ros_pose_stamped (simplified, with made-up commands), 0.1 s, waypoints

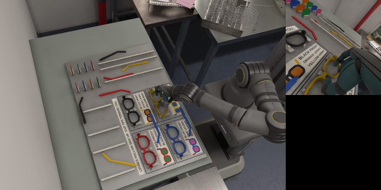R 388 -105 46, 22 2 -97, 3 -100 -1, 20, tips 14 17 93, 13 63 95, 5 37 62. Base. Camera 755 419 1088, -25 -46 -85, -93 35 9
pose: {position: {x: 0.3876, y: -0.1054, z: 0.0456}, orientation: {x: -0.994, y: -0.013, z: -0.112, w: 0.008}}
gripper: {position: 0.0200}
thumb: {thumb_x: 0.0139, thumb_y: 0.0169, thumb_z: 0.0925}
index: {index_x: 0.0134, index_y: 0.0626, index_z: 0.0948}
middle: {middle_x: 0.0054, middle_y: 0.0365, middle_z: 0.0620}
base: {forward: 0.0000, left: 0.0000, turn_left: 0.000}

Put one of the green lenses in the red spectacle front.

pose: {position: {x: 0.3875, y: -0.1053, z: 0.0451}, orientation: {x: -0.994, y: -0.013, z: -0.112, w: 0.008}}
gripper: {position: 0.0569}
thumb: {thumb_x: 0.0133, thumb_y: -0.0091, thumb_z: 0.1038}
index: {index_x: 0.0124, index_y: 0.0856, index_z: 0.1048}
middle: {middle_x: 0.0054, middle_y: 0.0366, middle_z: 0.0618}
base: {forward: 0.0001, left: -0.0001, turn_left: 0.000}
